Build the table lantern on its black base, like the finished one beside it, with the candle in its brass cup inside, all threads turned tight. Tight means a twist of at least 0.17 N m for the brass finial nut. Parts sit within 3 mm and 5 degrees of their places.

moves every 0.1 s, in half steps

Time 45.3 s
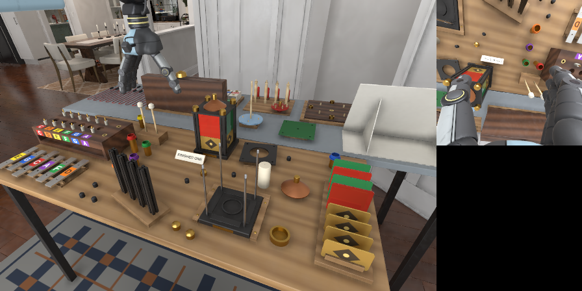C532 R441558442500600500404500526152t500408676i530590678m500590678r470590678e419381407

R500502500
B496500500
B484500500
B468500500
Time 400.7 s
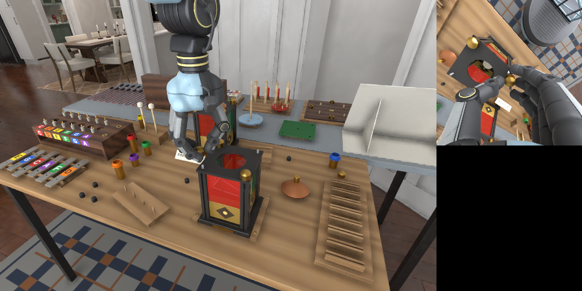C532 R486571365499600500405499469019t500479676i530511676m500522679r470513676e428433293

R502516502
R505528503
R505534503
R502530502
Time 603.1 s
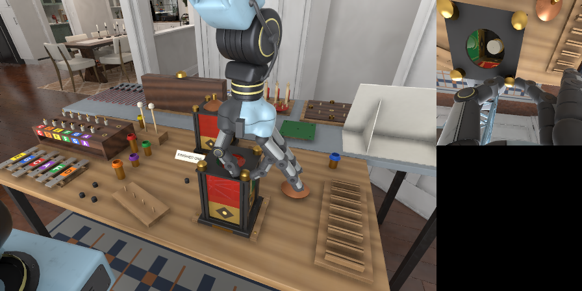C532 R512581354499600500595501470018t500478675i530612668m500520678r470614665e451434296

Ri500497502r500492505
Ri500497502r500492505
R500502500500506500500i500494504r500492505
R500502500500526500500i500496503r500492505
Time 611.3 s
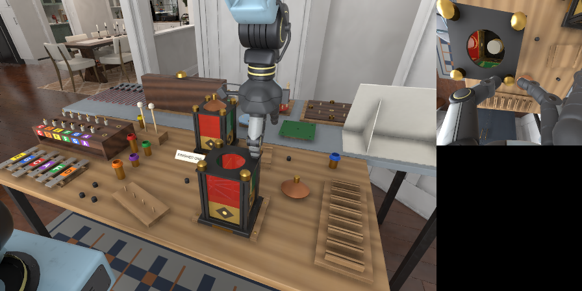C532 R522581380500600501530500595032t500471675i530624657m500527678r470624657e474444299

hold
hold
Rm500499500
Rt500504500m500496500
Rt500508500m500492500
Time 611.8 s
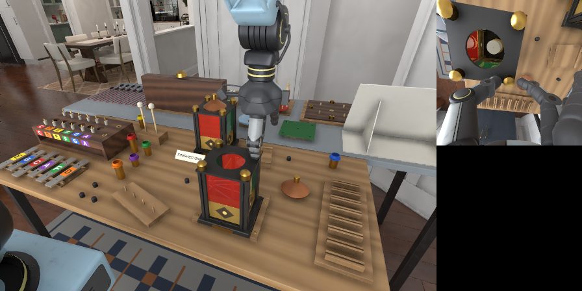C532 R522581380500600500530500595030t500472675i530624657m500526678r470624657e475444299

Rt500511500m500490500
Rt500502500i500499501m500496499r500500501
Rt500509496i500495504m500484493r500495504
Rt500519491i500493506m500470485r500493506
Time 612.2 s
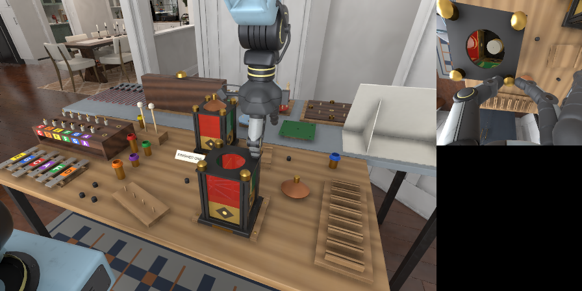C532 R522581380500600500530500595020t500477676i530623658m500520678r470624658e475444299

Rt500525488i500492506m500463480r500491508
R500502500500500500500i500492506r500494505
Rt500525489i500492506m500462480r500495503
Ri500492505r500495503
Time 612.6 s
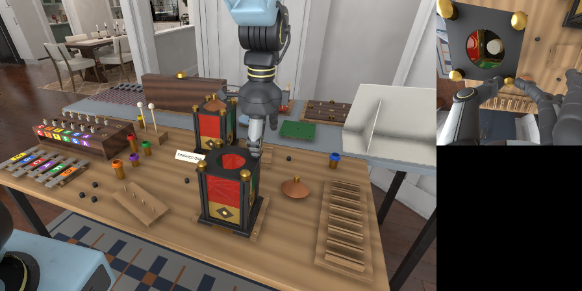C532 R522582380500600500530500595018t500478675i530614665m500519677r470613667e475444300

Ri500492505r500497502
Ri500492505
Ri500492505
R500500500500514500500i500492504r500503498
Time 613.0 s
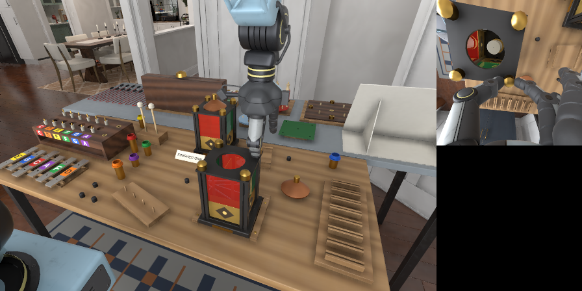C532 R522582380500600500530500595017t500478675i530603672m500519677r470605672e475444300

R502500500500536500500i500492504
R500500500500554500500
R500500500500562500500
R500500500500550500500
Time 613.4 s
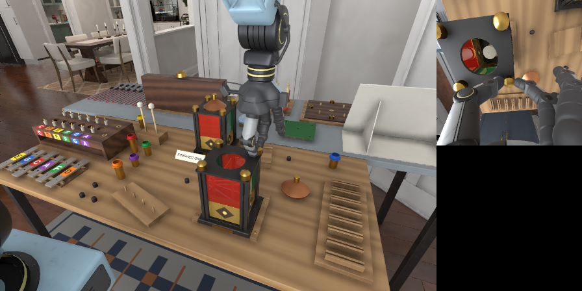C532 R522581380500600500557500582017t500478675i530596676m500519677r470605672e472443302

R504500497500528500500
hold
R504502497
hold
R500502500
hold
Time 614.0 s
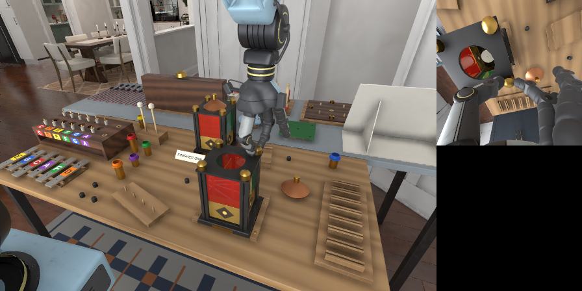C532 R522581380499600500567500575017t500479675i530596676m500519677r470605672e471443303

hold
hold
R500502500
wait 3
Rt500523490i500499500m500464482r500503498
Rt500511496m500482493r500501499
Rt500499500i500501500m500499500r500501500
Ri500501500m500500499r500501500
Rm500500499
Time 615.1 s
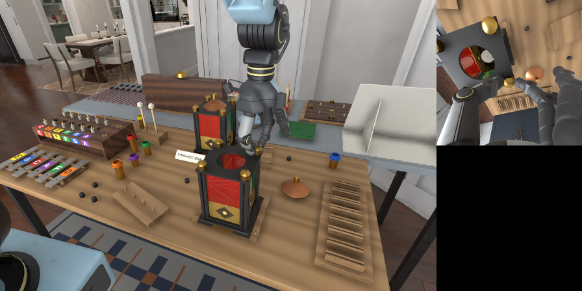C532 R522581380500600500567500574020t500477675i530596676m500521678r470605672e471443303

Rt500499500m500500499
Ri500502499m500501500r500501499
Rt500497500m500503500r500502499
Rt500497500m500503500
Rt500497500m500502500
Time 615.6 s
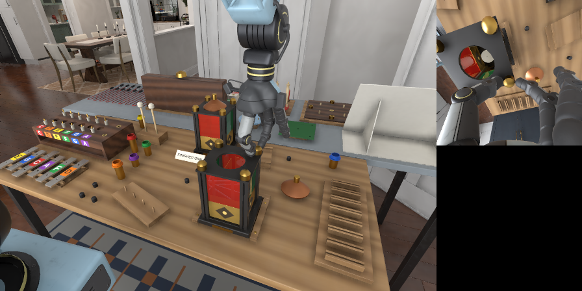C532 R522581380500600500567500574025t500475675i530597675m500523677r470604673e471443303

Ri500511494m500502500r500509494
Ri500518489r500515489
Rt500499501i500519488m500502501r500511492
Ri500514490
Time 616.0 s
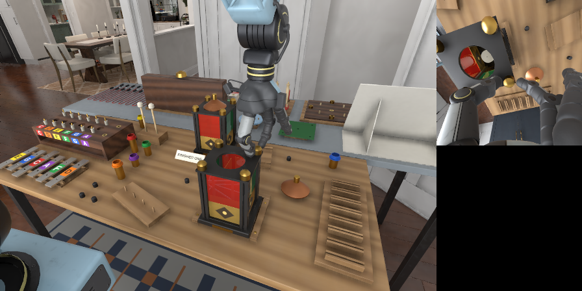C532 R522581380500600500567500574030t500472675i530613666m500526677r470615665e471443303

R504502497t500499501i500510492r500505496
R504500497i500507495r500505496
Rr500505496
R500494500r500505495
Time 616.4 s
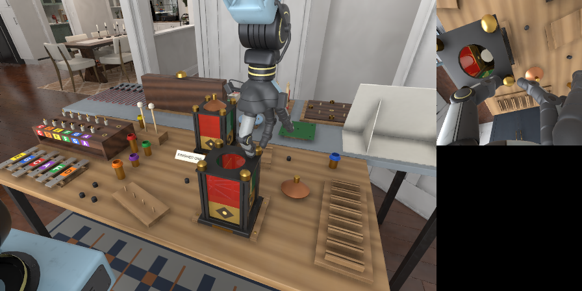C532 R523581380500600500567500574032t500471676i530624658m500527678r470620661e471443303

R500488498i500501499r500505495
R500480498
R498478498r500503497
R500480500500476500500
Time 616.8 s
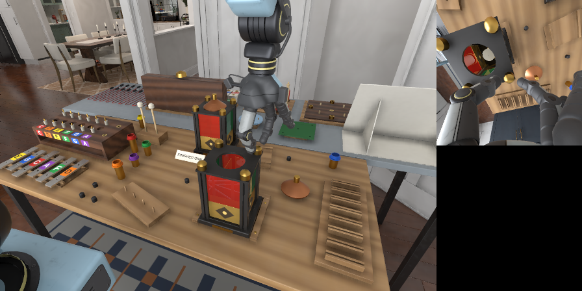C532 R522578380500600500567500574032t500471676i530624657m500527678r470620661e469441302

R502488500500440500500r500503497
R504492499500420500500r500503497
R502498500500444500500r500503497
R500500500500478500500r500503497
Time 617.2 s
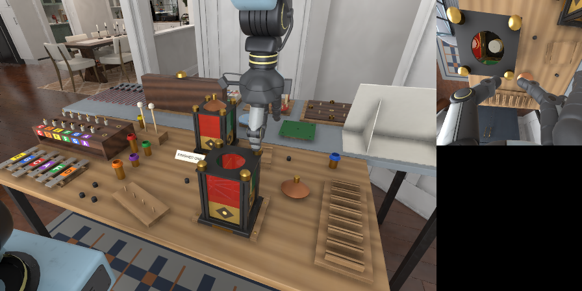C532 R523575380500600500531500595032t500471676i530625657m500527678r470617664e470442299

Rr500504496
hold
Rr500506495
R500512500
R498526500e514508500
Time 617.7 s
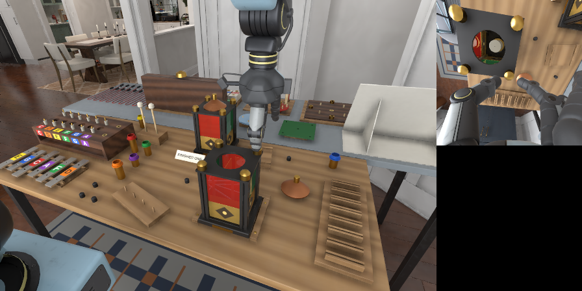C532 R523575380500600500530500595032t500471676i530625657m500527678r470617664e470442299

R498536500r500505496
R498534500r500505496
R498524500r500505496
Rr500504496
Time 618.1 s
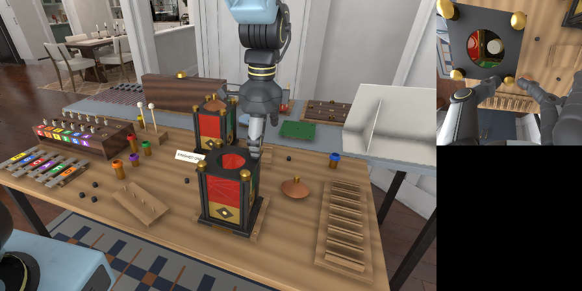C532 R522581380500600500530500595032t500471676i530625657m500527678r470622660e474444300

hold
hold
Rt500501500m500499500
Rt500504500m500496500
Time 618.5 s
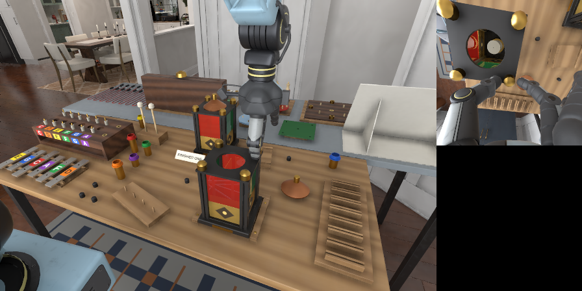C532 R522581380500600500530500595031t500472676i530625657m500526678r470624657e474444300

Rt500508500m500492500
Rt500510500m500490500
Rt500505500m500494500
Rt500505498i500499501m500491497r500499501
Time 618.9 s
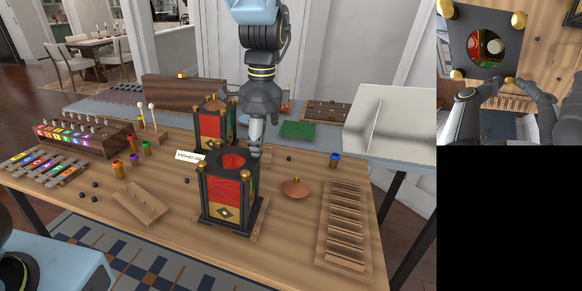C532 R522581380500600500530500595021t500477677i530625657m500521679r470624657e474444300

Rt500515494i500494505m500475489r500494505
Rt500525488i500493506m500462479r500493506
R500504500t500527487i500492506m500460477r500492506
Rt500527487i500492506m500459477r500492506
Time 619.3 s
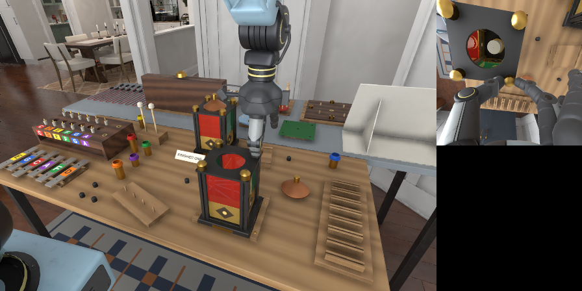C532 R522581380500600500530500595017t500479675i530617663m500520678r470616663e474444300

Ri500492506m500459478r500492506
Rt500526488i500492505r500492505
Ri500492505r500492505
Ri500492505r500492505
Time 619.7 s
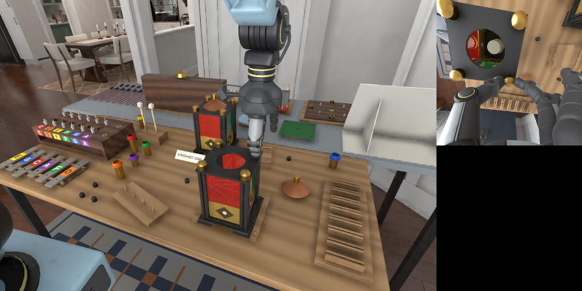C532 R522581380500600500530500595017t500479675i530607670m500520678r470607670e474444300

R500502502500504500500i500492505r500492505
R500502502500518500500i500492504r500492504
R500500500500534500500i500493503r500493503
R500500500502542500500i500494503r500495502
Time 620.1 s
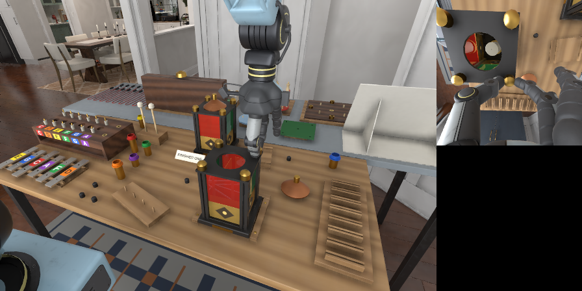C532 R523581380500600500544500590017t500479675i530597675m500520678r470597675e473444301

R500500500500544500500
R500498502500546500500
R498500502500542500500
R498498502500526498500
